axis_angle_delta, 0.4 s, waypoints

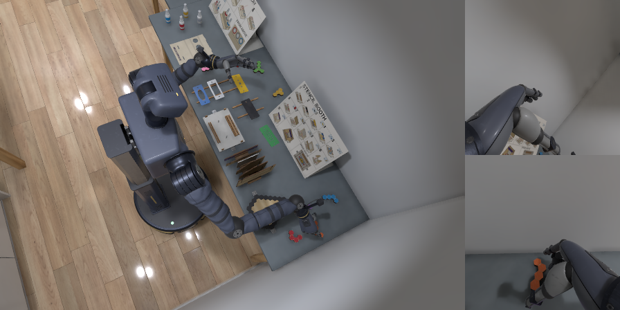R 577 -601 867, 58 -18 -80, -30 -95 -1, 66, tips 15 -9 124, 16 100 125, 6 44 75, -10 40 66, -21 39 59. L 480 138 1208, 13 -99 7, -94 -15 -32, 96, tips 15 12 123, 21 -106 124, 4 -106 125, -13 -107 122, -28 -104 102. Base. Camera 1 -520 2351, 22 27 -94, 90 -44 9

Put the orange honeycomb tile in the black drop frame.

right position: 0.2 -1.1 -3.9; rotation: -0.11 0.04 -0.99 5.5; gripper: 6.5; thumb: 0.0 0.0 0.0; index: 0.0 0.2 0.0; middle: 0.0 0.0 0.0; ring: 0.0 0.0 0.0; little: 0.0 0.0 0.0
left position: 0.0 0.0 0.0; rotation: -0.48 0.85 -0.22 0.2
base: 0.0 0.0 0.0
